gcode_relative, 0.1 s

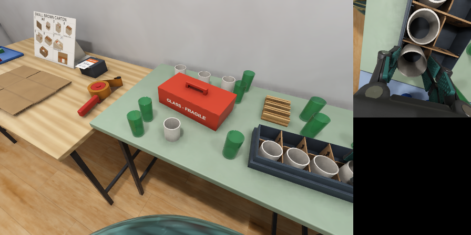R 461 -387 96, 0 0 -100, 99 -13 0, 58. Base. Camera 129 20 497, 69 19 -70, 26 -96 0

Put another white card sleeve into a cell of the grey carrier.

G91 G1 X0.0 Y0.0 Z0.0 A0.0 B0.0 C0.0 S57.6
